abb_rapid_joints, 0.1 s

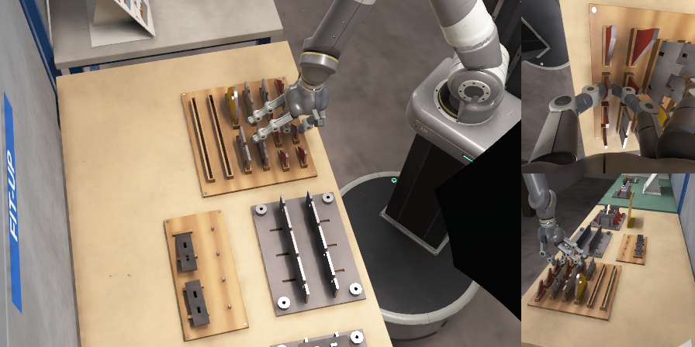R joints 68 26 8 137 -8 12 -23, 267 -328 55, 10 -7 -99, 80 -58 12, 4, tips 0 -15 175, 30 124 157, 0 12 178, -30 124 157. Torso joints 837. Base. Camera 1134 242 1477, -41 -33 -85, -66 75 3
MoveAbsJ [67.7,26.1,8.5,137.3,-7.9,12.0,-22.7], vmax, fine, tool0;
g_MoveTo 3.7;
Set_thumb [0.0,-14.8,175.5];
Set_index [30.3,124.2,157.0];
Set_middle [0.0,12.2,178.1];
Set_ring [-30.3,124.2,157.4];
Set_torso [837.2];
Set_base [0.0,0.0,0.0];

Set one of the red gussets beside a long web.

MoveAbsJ [68.0,25.5,8.7,137.4,-7.9,12.6,-22.9], vmax, fine, tool0;
g_MoveTo 0.0;
Set_thumb [0.0,-7.2,172.0];
Set_index [30.3,122.2,159.5];
Set_middle [0.0,-0.7,172.1];
Set_ring [-30.3,122.5,158.9];
